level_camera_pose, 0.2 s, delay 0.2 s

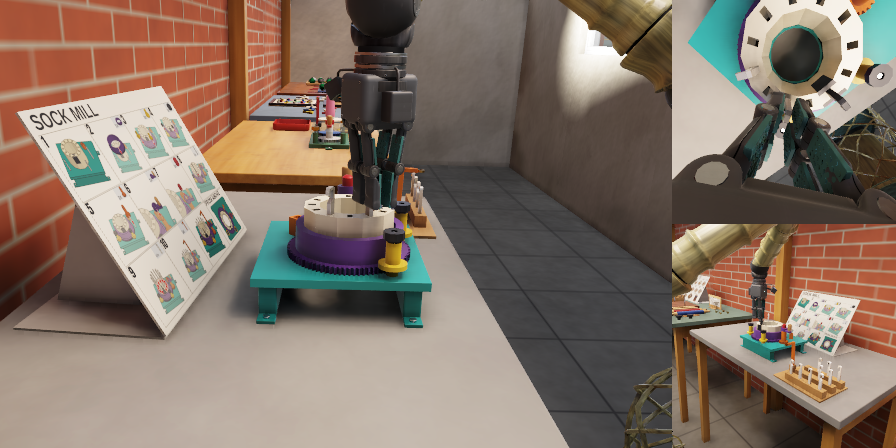R 55 181 724, 0 100 0, 87 0 50, 12. Base. Camera 346, 1 30 95, 100 -3 0
R514545431500600500587500550012 B500500500

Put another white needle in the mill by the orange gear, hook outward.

R515533436500600500588500547012
